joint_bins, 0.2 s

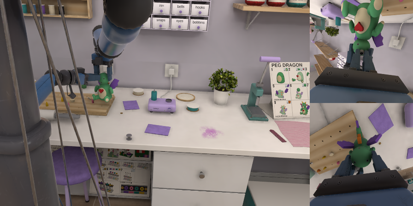R joints -32 57 38 -1 -94 -146, 632 121 178, 2 -1 -100, -4 -100 1, 59. L joints 7 -4 103 62 -44 -62, 598 143 187, 84 -51 -20, 52 85 -1, 13. Torso joints 676. Base. Camera -530 -437 626, 88 21 -42, 25 -97 4

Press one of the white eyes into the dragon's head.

128 128 128 128 128 128 134 128 128 128 128 128 128 0 128 128 128 128
